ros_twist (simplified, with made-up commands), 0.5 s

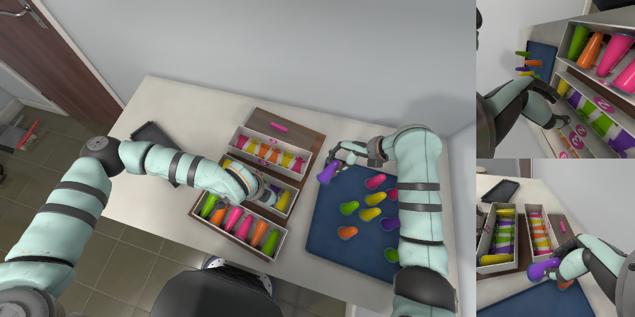R 550 -191 165, -42 21 -88, 76 61 -22, 17, tips 13 25 104, 17 55 105, 3 55 105. L 426 -11 131, 47 19 -86, 18 94 30, 35, tips 12 -14 104, 18 -62 105, 3 -62 105. Base. Camera 237 -29 760, 39 17 -91, 31 -95 -5

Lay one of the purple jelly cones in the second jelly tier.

right_twist: {linear: {x: -0.068, y: 0.141, z: 0.048}, angular: {x: 0.26, y: 0.53, z: 0.00}}
right_gripper: {position: 0.003}
right_thumb: {thumb_x: 0.000, thumb_y: 0.000, thumb_z: 0.000}
right_index: {index_x: 0.000, index_y: 0.000, index_z: 0.000}
right_middle: {middle_x: 0.000, middle_y: 0.000, middle_z: 0.000}
left_twist: {linear: {x: -0.068, y: -0.146, z: 0.027}, angular: {x: -0.48, y: -0.40, z: -0.20}}
left_gripper: {position: 0.035}
left_thumb: {thumb_x: 0.000, thumb_y: 0.000, thumb_z: 0.000}
left_index: {index_x: 0.000, index_y: 0.000, index_z: 0.000}
left_middle: {middle_x: 0.000, middle_y: 0.000, middle_z: 0.000}
cmd_vel: {linear: {x: 0.000, y: 0.000}, angular: {z: 0.000}}
